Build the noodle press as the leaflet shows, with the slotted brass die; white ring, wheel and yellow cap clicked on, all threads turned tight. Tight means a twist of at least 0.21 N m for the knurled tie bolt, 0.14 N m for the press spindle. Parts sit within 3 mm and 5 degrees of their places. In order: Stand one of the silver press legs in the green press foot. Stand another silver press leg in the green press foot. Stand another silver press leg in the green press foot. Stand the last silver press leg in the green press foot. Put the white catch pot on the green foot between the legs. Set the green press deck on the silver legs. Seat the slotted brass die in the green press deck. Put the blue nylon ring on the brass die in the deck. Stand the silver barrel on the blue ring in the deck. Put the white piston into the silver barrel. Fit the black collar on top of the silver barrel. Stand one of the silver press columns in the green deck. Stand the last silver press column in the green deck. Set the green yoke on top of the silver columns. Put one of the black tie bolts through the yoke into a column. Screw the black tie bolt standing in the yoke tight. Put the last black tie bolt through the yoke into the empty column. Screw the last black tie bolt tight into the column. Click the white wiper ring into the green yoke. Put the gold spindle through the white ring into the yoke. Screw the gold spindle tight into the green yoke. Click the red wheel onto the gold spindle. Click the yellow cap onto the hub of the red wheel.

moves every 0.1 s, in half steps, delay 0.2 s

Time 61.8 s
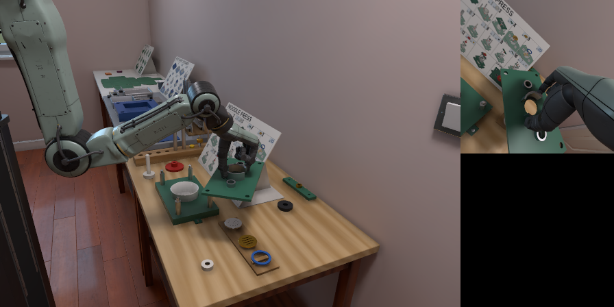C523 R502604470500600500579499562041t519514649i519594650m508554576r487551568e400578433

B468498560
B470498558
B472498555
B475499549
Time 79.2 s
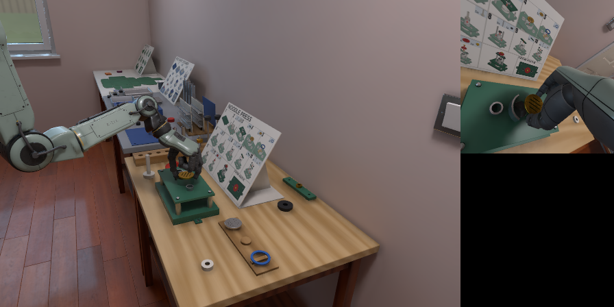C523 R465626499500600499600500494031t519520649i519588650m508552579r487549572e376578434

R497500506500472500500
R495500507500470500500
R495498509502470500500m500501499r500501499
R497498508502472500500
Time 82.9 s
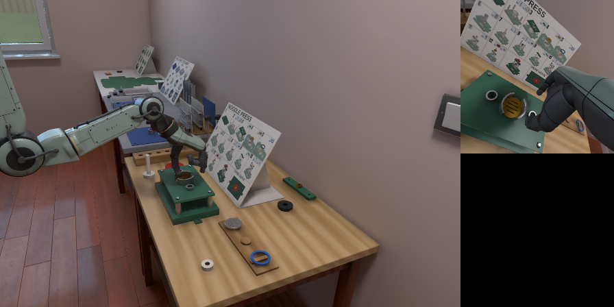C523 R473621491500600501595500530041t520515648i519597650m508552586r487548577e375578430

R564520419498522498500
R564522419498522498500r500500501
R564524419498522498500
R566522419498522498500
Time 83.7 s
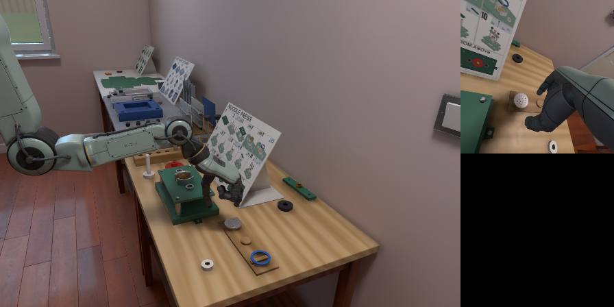C523 R501630455499600501600501498041t520515648i519598650m508553590r487548580e387577430

R566522421498522498500
R564524421498522498500
R561528425498522498500
R553530432498520498500
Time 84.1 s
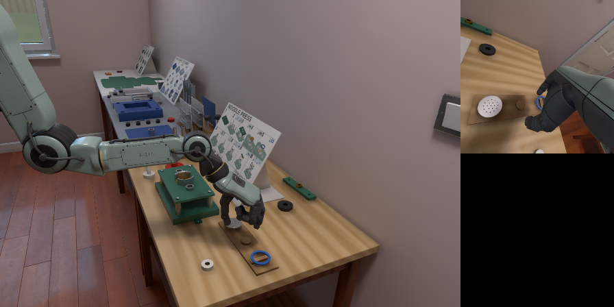C523 R515635437499600501598501481041t520515648i519598650m508553590r487548580e399574429

R536532453498514498500
R519534477
R507526493498502498500
R502512500
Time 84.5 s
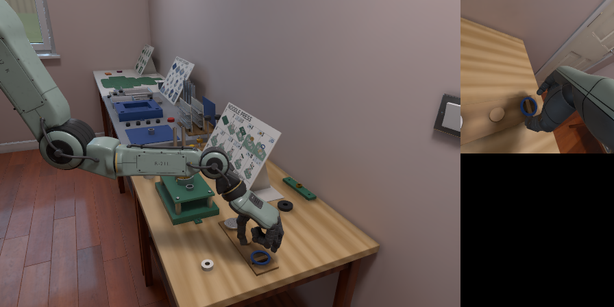C523 R523642426499600501596501471041t520515648i519598650m508553590r487548580e408571427

R500506502
hold
hold
hold
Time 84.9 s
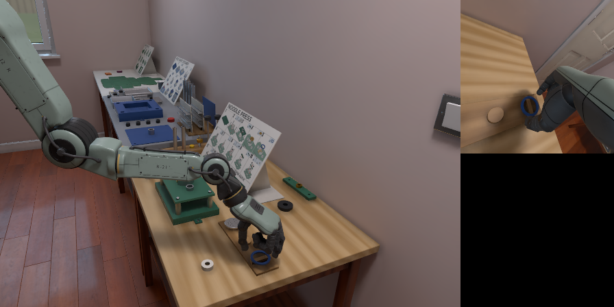C523 R524644426500600500596500471041t520515648i519598650m508553590r487548580e409570427

R504512499500502500500
R508524499
R506526499
R502524500
R500514500
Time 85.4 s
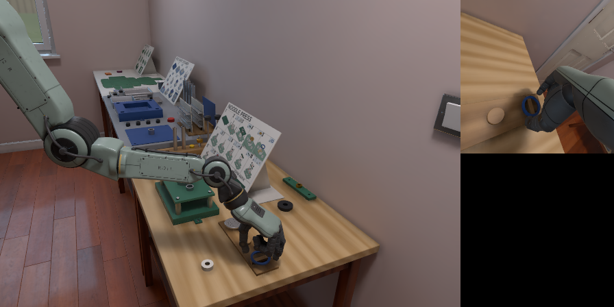C523 R524647426500600500595500470041t520515648i519598650m508553590r487548580e411569428

R498504500
hold
hold
Rt500502500i500498500
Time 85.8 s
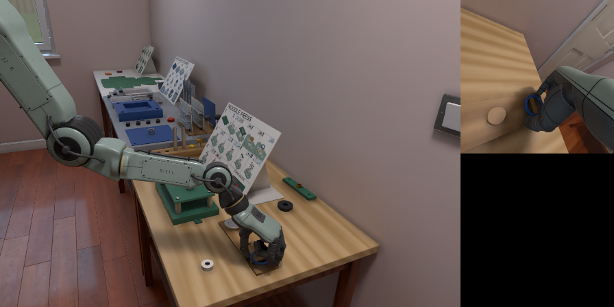C523 R525650426500600500595500470041t520515648i519598650m508553590r487548580e411569428

Rt500505500i500495500
Ri500495500
Rt500504500i500495500
Rt499504500i500495500
hold
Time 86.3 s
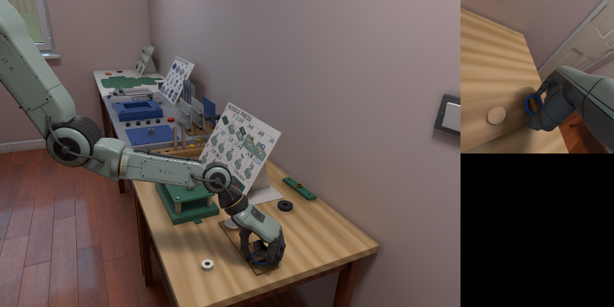C523 R525650426500600500595500470037t520518648i519596650m508553590r487548580e411569428

Rt500503500i501495500
Rt500503500i500495500
Rt500503500i500495500
Rt500504500i500495500
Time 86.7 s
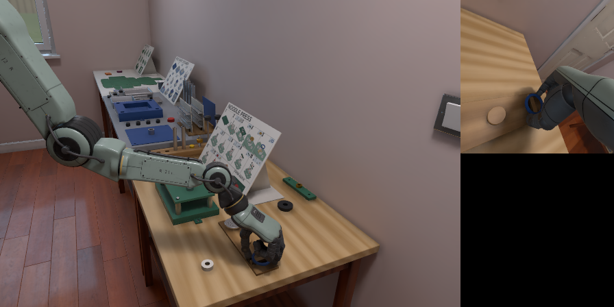C523 R525650426500600500595500470031t519522649i519592650m508553590r487548580e411569428

Rt501501500i501497500
Rt501505499i501494499m500500498r500500498
Rt501508499i502490499m500499496r500500496
Rt500509499i501489499
R498500502t500509499i501489499m500500496r500500496
R497486504t500509499i501488499m500500496r500500497
R493470509502496500500t501510499m500500496r500500497
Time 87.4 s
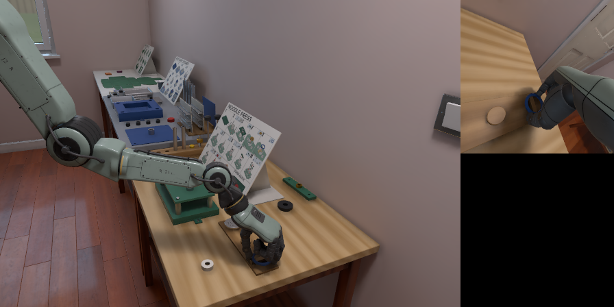C523 R525650426500600500595500470029t519524648i519591650m508552585r487548575e411569428

R480458529502492500500m500500496r500501497
R458456550500488500500
R447462568500486500500m500500496r500501497
R440468577500484500500
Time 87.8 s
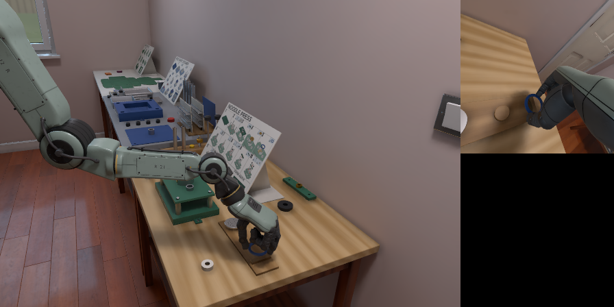C523 R520642432501600500597499475029t519523649i519590650m508552580r487549571e404572429

R438472579500484502500m500501497r500501497
R438474579500484502500
R438474579500484502500
R438476579500484502500m500501499r500502499
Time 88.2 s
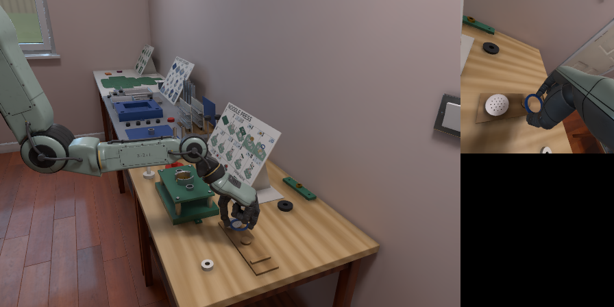C523 R506635449501600500599499487030t519523649i519590650m508553577r487550568e391576431

R436476581502484502500
R436476581502484502500
R438476581502484500500
R438476579502484500500
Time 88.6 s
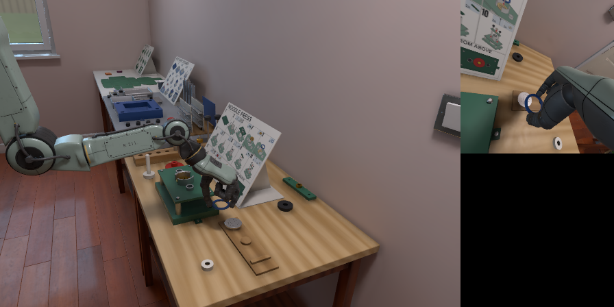C523 R492629467501600500600499499030t519523649i519590650m508554576r487552567e382578431

R436476579500484502500
R436474581500484502500
R436476581502484502500
R438480579502484502500
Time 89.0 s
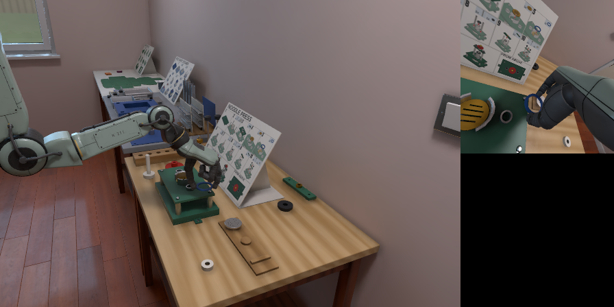C523 R479624484501600500599499510030t519523649i519590650m508554576r487552567e376578431

R441488574500484502500
R449498567500486502500
R466514547502492502500
R483526524502494502500
